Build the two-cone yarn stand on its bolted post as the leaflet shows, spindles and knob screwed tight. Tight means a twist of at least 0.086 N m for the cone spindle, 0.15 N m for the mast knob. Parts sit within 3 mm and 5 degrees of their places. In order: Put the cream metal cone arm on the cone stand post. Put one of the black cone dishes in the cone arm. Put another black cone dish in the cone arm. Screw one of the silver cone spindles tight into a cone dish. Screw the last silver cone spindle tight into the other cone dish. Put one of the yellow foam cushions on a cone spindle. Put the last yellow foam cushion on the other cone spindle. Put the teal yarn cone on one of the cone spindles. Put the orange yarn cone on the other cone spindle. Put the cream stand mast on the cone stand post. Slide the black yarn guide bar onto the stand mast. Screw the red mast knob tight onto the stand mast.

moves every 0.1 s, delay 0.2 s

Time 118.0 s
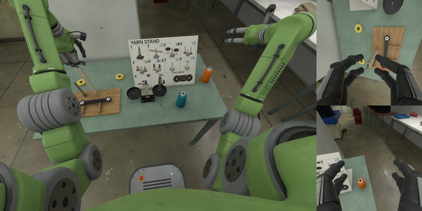C558 R600579392508553584599501490116t518434647i518566647m482566646r482434647e568598289 L407592372493596526517526405026t519521646i518479647m482480647r482521646e433568290

L461514497493474494500
L463520497493476495500
L466526498493478495500
L471535498494480496500
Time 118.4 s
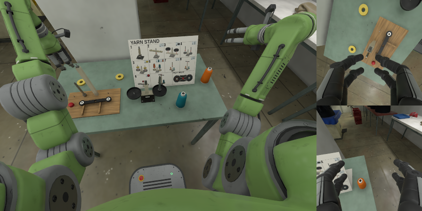C558 R600579392508553584599501490116t518434647i518566647m482566646r482434647e568598289 L390597371496599512554513417026t519521646i518479647m482480647r482521646e423563296

L476542498495484497500
L484543499497490499500
L491539499499494500500
L497532499500497500500
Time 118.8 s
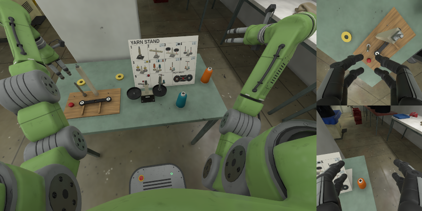C558 R600579392508553584599501490116t518434647i518566647m482566646r482434647e568598289 L378613370500600501575501434026t519521646i518479647m482480647r482521646e415565302

L499523499
L500513499500500501500
hold
hold
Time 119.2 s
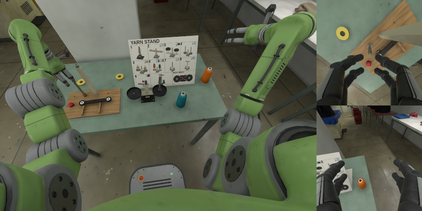C558 R600579392508553584599501490116t518434647i518566647m482566646r482434647e568598289 L376626370500600500578500438026t519521646i518479647m482480647r482521646e413573303

hold
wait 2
L502499499
hold
hold
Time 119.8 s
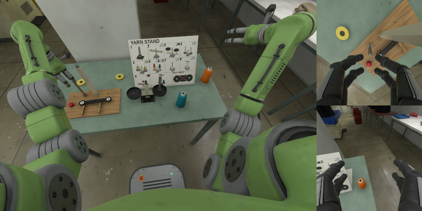C558 R600579392508553584599501490116t518434647i518566647m482566646r482434647e568598289 L376626370500600500578500437026t519521646i518479647m482480647r482521646e413574303

hold
L500507498
L500515498
L500520498
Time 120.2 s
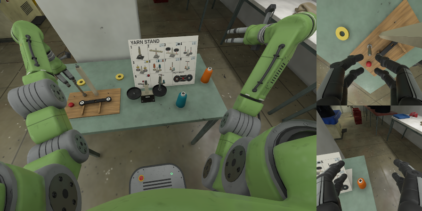C558 R600579392508553584599501490116t518434647i518566647m482566646r482434647e568598289 L377626370500600500578500437026t519521646i518479647m482480647r482521646e414574303

L500521498
L500517498
L500511498
L501505499
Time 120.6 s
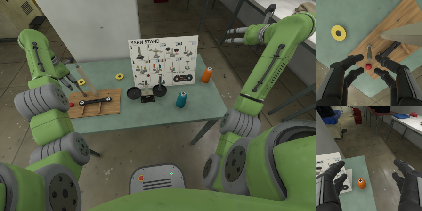C558 R600579392508553584599501490116t518434647i518566647m482566646r482434647e568598289 L377635370500600500578500437026t519521646i518479647m482480647r482521646e414580302

hold
hold
hold
Lt500496500i500506499m500505500r500496500
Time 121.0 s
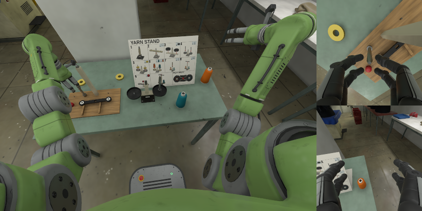C558 R600579392508553584599501490116t518434647i518566647m482566646r482434647e568598289 L377637370500600500578500437026t519521646i518479647m482480647r482521646e414581302

hold
Lt500496500i500505500m500505500r500496500
Lt500496500i500504500m500505500r500496500
Lt500496500i500504500m500505500r500496500
Lt500496500i500505500m500505500r500496500
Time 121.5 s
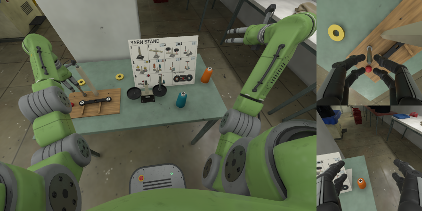C558 R600579392508553584599501490116t518434647i518566647m482566646r482434647e568598289 L377637370500600500578500437017t519517646i518484646m482484647r482517646e414581302

Lt500496500i500504500r500496500
Lt500501500i500499500r500496500
Lt500496498i500507497m500507497r500494498
L500500498t500487494i500519491m500518491r500484492
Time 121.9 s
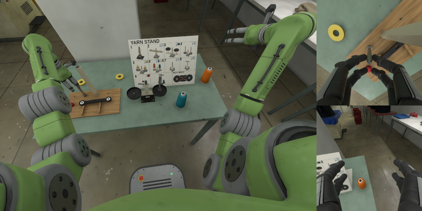C558 R600579392508553584599501490116t518434647i518566647m482566646r482434647e568598289 L377637370500600500578500437010t519513647i518487647m482490647r482512646e414581302

Lt500480490i500528485m500526485r500476486
L500499499m500521488r500479488
Lt500482491r500480489
Lt500483492i500526487
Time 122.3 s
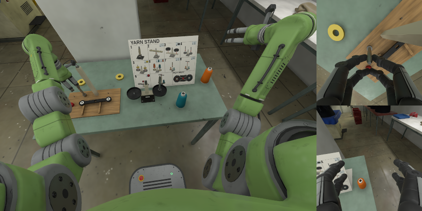C558 R600579392508553584599501490116t518434647i518566647m482566646r482434647e568598289 L377637370500600500578500437007t519511646i518489646m482496644r482507644e414581302

L500494499m500519489r500481490
L500486499e498496501
L501474497500500499500
L503463496i500524487m500518490
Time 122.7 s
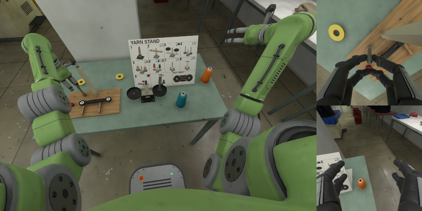C558 R600578392508553584599501490116t518434647i518566647m482566646r482434647e568598289 L377635370500600500578500437007t519512646i518489646m482496644r482507644e414580302

L509456490r500482490
L519454479t500483492i500524488r500482491
L531462471
L542474469t500484492m500517490
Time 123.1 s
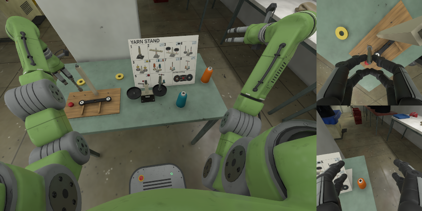C558 R600578392508553584599501490116t518434647i518566647m482566646r482434647e568598289 L379619367500600501578500437007t519511646i518489646m482496644r482507644e415572300

L550488474
L555499484
L552506497
L545509509
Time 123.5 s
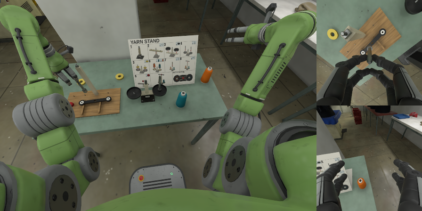C558 R600578392508553584599501490116t518434647i518566647m482566646r482434647e568598290 L401610355499600502578502437007t519512646i518489646m482496644r482507644e428575287

L535509515
L524508516
L513504511
L505501504
